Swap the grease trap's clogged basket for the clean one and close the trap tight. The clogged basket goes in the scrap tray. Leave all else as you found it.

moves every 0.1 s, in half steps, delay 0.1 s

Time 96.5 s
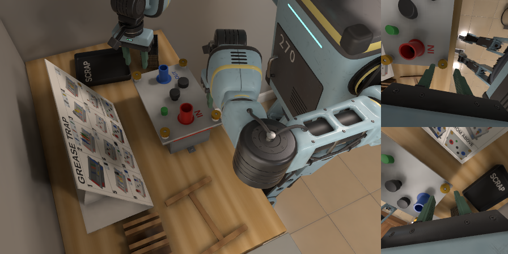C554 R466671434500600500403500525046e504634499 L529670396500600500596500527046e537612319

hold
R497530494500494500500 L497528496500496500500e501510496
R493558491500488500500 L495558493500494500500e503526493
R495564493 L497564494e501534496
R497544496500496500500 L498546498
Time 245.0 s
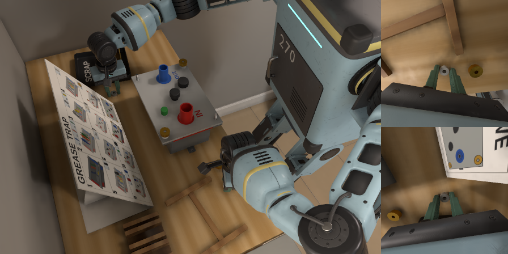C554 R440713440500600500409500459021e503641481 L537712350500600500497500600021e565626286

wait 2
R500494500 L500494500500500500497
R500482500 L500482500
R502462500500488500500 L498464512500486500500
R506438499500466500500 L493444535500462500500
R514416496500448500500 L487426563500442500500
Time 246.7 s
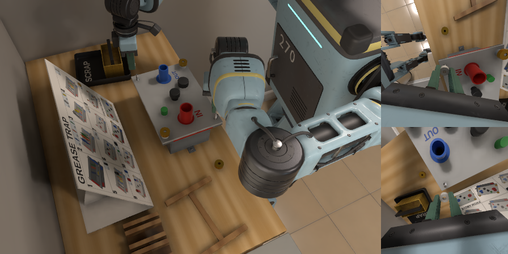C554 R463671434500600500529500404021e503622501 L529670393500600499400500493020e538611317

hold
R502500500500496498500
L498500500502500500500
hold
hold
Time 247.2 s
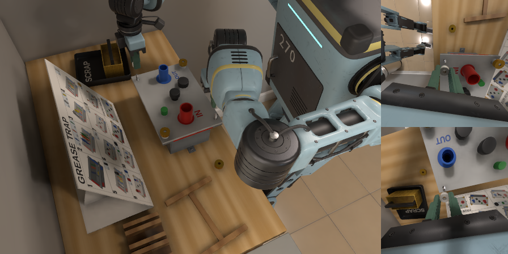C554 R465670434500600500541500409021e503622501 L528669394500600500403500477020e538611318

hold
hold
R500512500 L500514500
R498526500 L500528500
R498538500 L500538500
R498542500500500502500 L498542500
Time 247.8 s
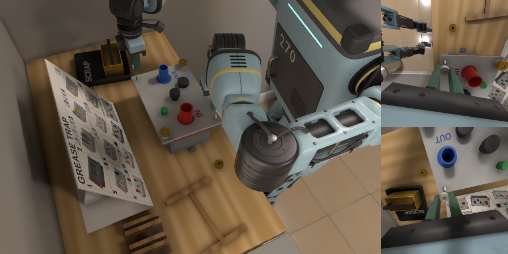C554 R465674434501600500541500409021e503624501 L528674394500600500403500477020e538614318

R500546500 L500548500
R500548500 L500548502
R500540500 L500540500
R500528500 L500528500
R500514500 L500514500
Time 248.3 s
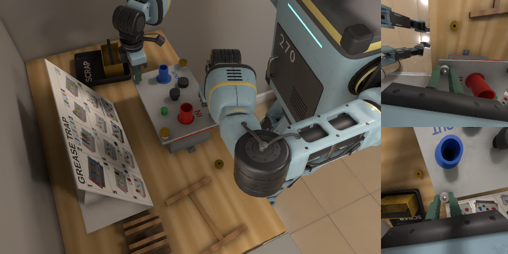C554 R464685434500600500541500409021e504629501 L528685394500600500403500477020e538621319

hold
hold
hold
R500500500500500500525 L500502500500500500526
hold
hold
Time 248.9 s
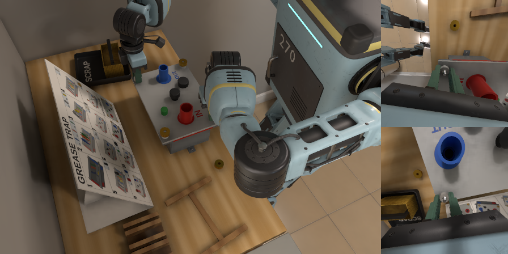C554 R465686434500600500541500409028e504629500 L528686394500600500403500477036e538621319

hold
hold
hold
R500486500 L500486500
R500464500 L500464500
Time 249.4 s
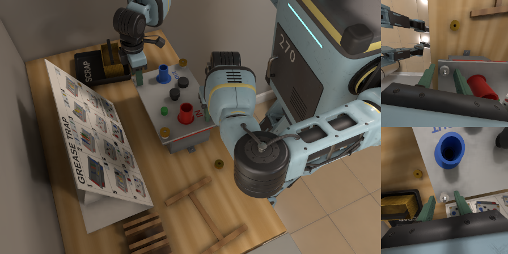C554 R465685434500600500541500409046e504629501 L528685394500600500403500477046e538621319

R501450508500488500500 L501450490500486500500
R503452524500468500500 L504452473500464500500e510466474
R509474549500448500500 L509474448500442500500
R515506575500434500500e528490567 L513504421498426500500
R514538585500426500500 L515536409500416500500
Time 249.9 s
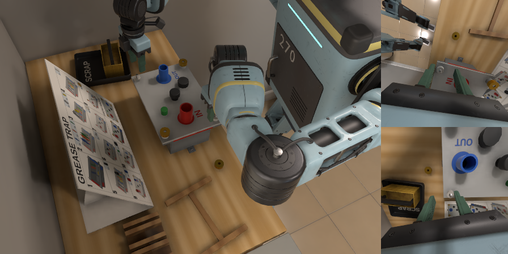C554 R466677444499600500570500429046e507625510 L530677384500600500419500442046e543616308

R513564577500422500500 L512562417500410500500
R511580561500416498500 L511576434500406498500
R506580544500414500500 L508578454500406498500
R502570526500418500500 L504572473500408500500e524546482
R502562514500422500500 L502564486498412500500e515542494
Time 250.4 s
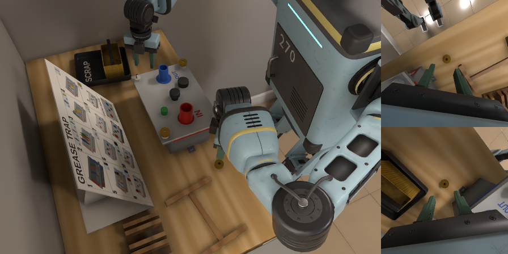C554 R469696458500600500600500496046e514630520 L532695368501600500491500400046e554628295

R501548506500430500500 L499548494498422500500e510536501
R500534502500440502500 L500534498500432500500e510530501
R502524500500458500500 L500522500500452500500
R500510500500480500500 L500510500500478502500
hold
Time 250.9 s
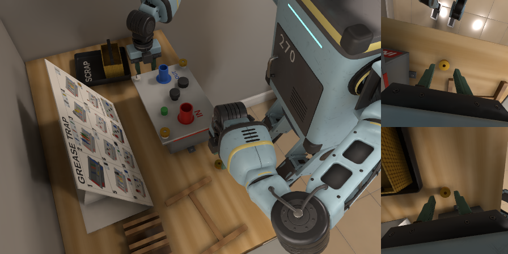C554 R469704459500600500591500541046e514633520 L532704367500600500542500409046e556635296

hold
R502512500 L500512502
R504528499 L500528502
R502540500 L500540502
R500540500e497510492 L500540500
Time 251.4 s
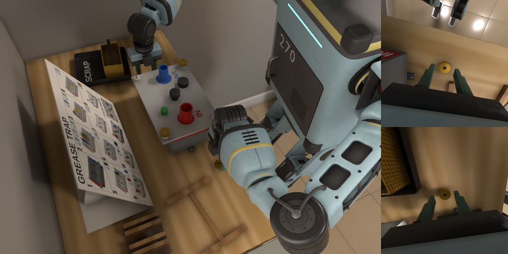C554 R469709459500600500591500541046e514635519 L532709367500600500541500409046e557638296

R500526500 L500526500
hold
L500500500500500500500
hold
hold
R500500500500500500477 L500500500500500500477
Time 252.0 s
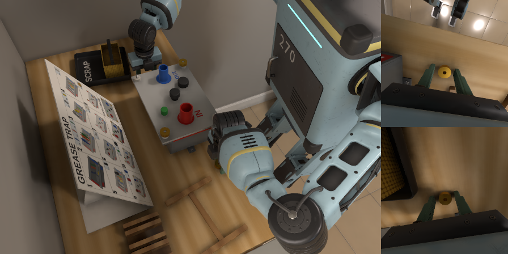C554 R469713459500600500591500541046e514635518 L532712367500600500541500409046e557640297

hold
hold
hold
R500498500 L500498500
R500488500 L500488500500500500493
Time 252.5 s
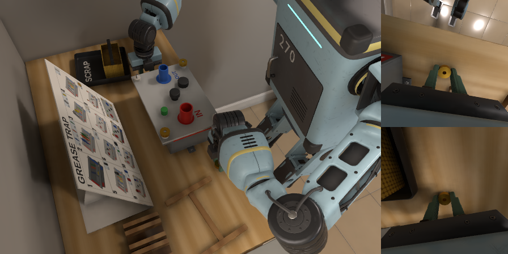C554 R469713459500600500591500541027e514635518 L533712367500600500541500409029e557640297

R500472500500496500495 L500472500500498500504
R500446498500472500500 L499448504500488500500
R499424494500444500500 L499424510500476500500e488464500
R498400484500424500500 L495404523500466500500e475454510
R496386474500412500500 L493394537500460498500e465454523
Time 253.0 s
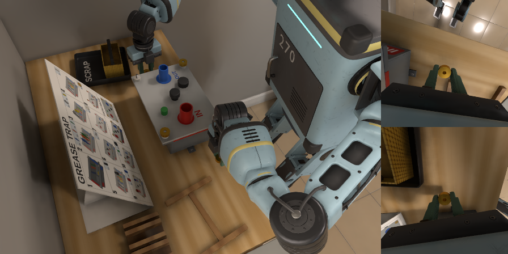C554 R469699458500600500576500565027e513628520 L532699369500600500552500415029e554632297

R492388461500402500500 L492398554500456498500e455460541
R491398449500394500500 L489406562500454500500e451462553
R489416439500390498500 L489420564500454500500e452466557
R489434435500392498500 L491434562500454500500e458470559
R489456437500398500500 L492450556500454500500
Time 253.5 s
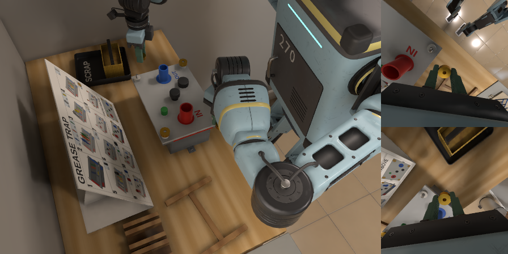C554 R467673445501600500492500600027e506618510 L530674384500600500582500443029e542623310

R488470447498406502500 L493462548500458500500
R492484459498416500500 L495476535500464500500
R494488471498430500500e490490475 L494484525500470500500
R498496484500460500500 L498492512500482500500
R499500496500486500500
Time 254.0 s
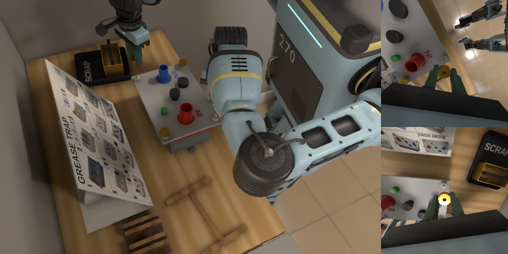C554 R465666434500600500425500566027e502616501 L528666394501600500596499474029e538619319

hold
L500500500
hold
hold
hold
R500518498 L500518500
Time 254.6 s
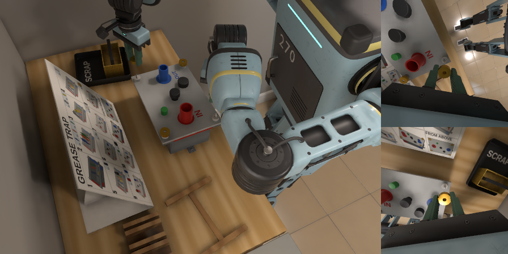C554 R465667434500600500424500565027e502616501 L528666394500600500597500474029e538619319

R500536498 L500538500
R500552498 L500554500
R498554500 L500554500
R500546500 L502546500
R500532500 L500532500
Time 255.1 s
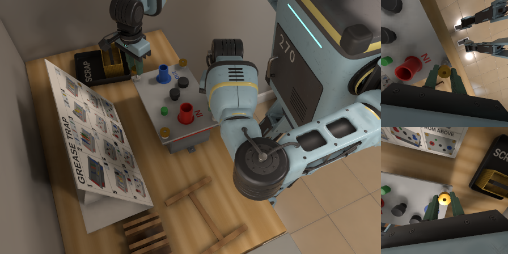C554 R464679434501600500424501565027e503622501 L528678394501600500597499474029e539627318

R500522500 L500522500
R500516500500504500500 L500516500502502500500
R500508500500522500500 L500508500500520500500
R500502500500544500500 L500502500500544500500
R500502500500574502500e500498500 L500504500500576500500e498486500
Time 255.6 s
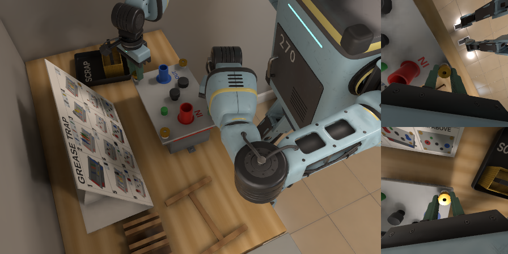C554 R464682434501600500436501576027e503624501 L528682394500600500591500460029e539628318

R500502500502598502500 L500504500500600500500
R500502500502610500500 L500504500500612500500
R500502498500612500500 L500504500500614500500
R500502498500614500500e498502498 L498504500500614500500e496484501
R500502498500614500500 L498504502500614500500
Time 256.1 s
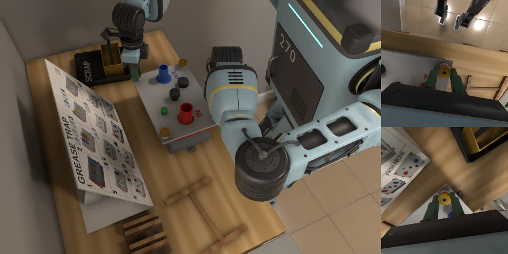C554 R464682434500600500528500596027e503625501 L528682394500600500517500401029e538624318

R500502498500614500500 L498504502500616500500
R500502498500614498500 L498504502500616500500
R500502498500612498500e499504496 L498504502500614500500
R499502496500612498500 L498504502500614500500
R499502496500614498500 L498504502500616500500e498486502
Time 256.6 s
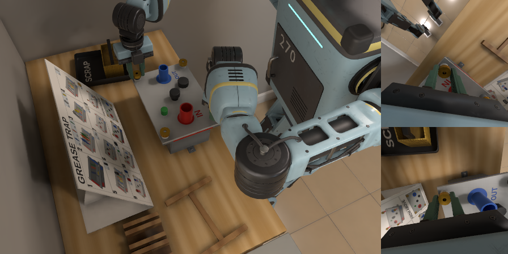C554 R465682434499600500597501523027e503626501 L528682394500600499423500436029e538621318

R497502496500614498500 L498504502500614500500
R497502496500612498500 L500504502500614500500
R497502496500612500500e497504496 L500504502500616500500
R497502496500614500500 L500504502500616500500
R497502496500614500500 L500504502500614500500e497488505
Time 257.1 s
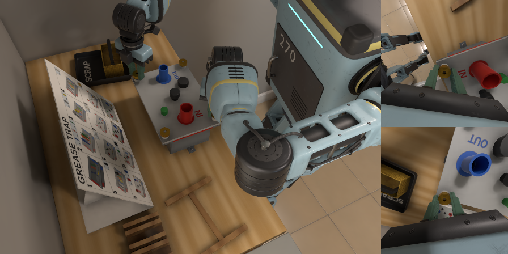C554 R465682434500600500569500427027e503628501 L528682394499600500406499535029e538619318

R496502499500614500500 L500504502500614498500
R496502499500612500500 L500504502500614498500
R496502499500612500500e501506496 L500504502500614500500
R496502499500614500500 L502504502500616500500
R496502499500614500500 L502504502500616498500
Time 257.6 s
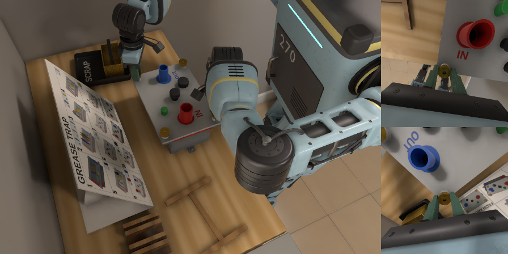C554 R465682434500600500471500404027e504630500 L528682394499600500484500599029e538616319

R496502499500614500500 L502504502500614498500
R496502501500614500500e500506498 L502504502500614500500e498490502
R496502501500612500500 L502504502500614500500
R496502501500608500500 L502504500500610498500
R498502500500598500500 L502504500500600498500
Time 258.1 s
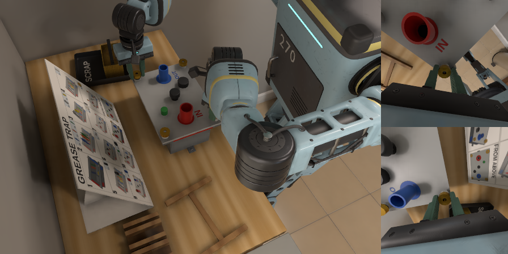C554 R465682433500600500403500475027e504633500 L528682394500600501576500565029e537614319

R498502500500562500500 L502504500500562500500
hold
L500504500500504500500
hold
L500500500
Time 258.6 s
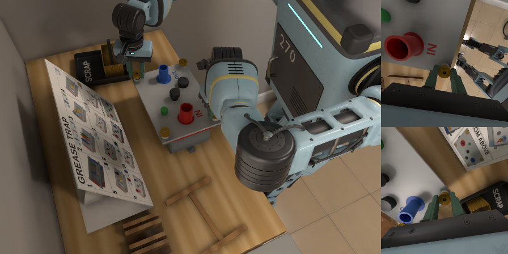C554 R465682433500600500400500503027e504634500 L528682394500600501591500542029e537614319

hold
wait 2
R498502500500478500510 L500502500500478500510
R498502500500452500500 L500504500500452500508
R498500500500418500500 L500504500500420500500
R500498500500394500500 L500500500500396500500
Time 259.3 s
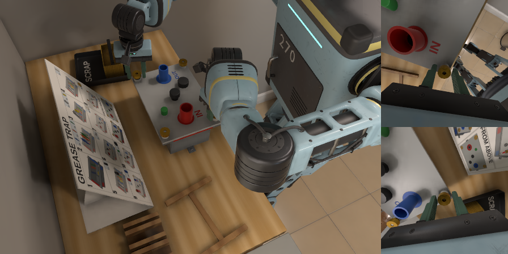C554 R464682433500600500405500469037e504633500 L528682394500600500572500569037e537615319

R500500500500382500500e498484502 L500500500500382500500e500504500
R500502500500380500500 L500500500500380500500
R500500502500380500500 L500500500500380500500
R500502500500380500500 L502502500500380498500e500508500
R500500500500380500500 L500500500500380498500
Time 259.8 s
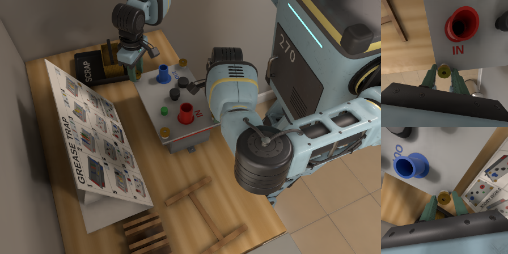C554 R464682434500600500485500401037e504631500 L528682394500600500470500595037e538617319

R500500500500380500500e498488500 L500500500500380500500
R500500500500380500500 L500500500500380500500
R500500500500382500500 L500500500500382500500
R502502500500380498500 L500502500500380500500e498508502
R500500500500378500500e496488501 L500500500500380500500
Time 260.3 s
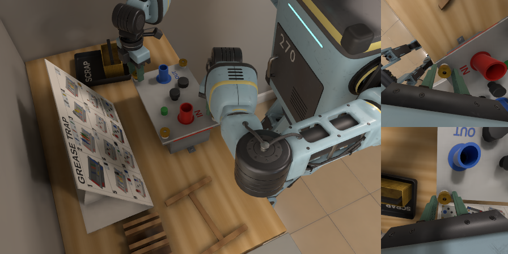C554 R464682433500600500582500442037e504629500 L528682394500600500401500516037e538620318

R500500500500380500500 L500500502500380500500
R500498500500380500500 L500500500500380500500
R500502500500380500500 L500502500500380498500
R500500498498380500500e500490500 L500500500500380498500
R500500500500380500500 L500500500500380500500
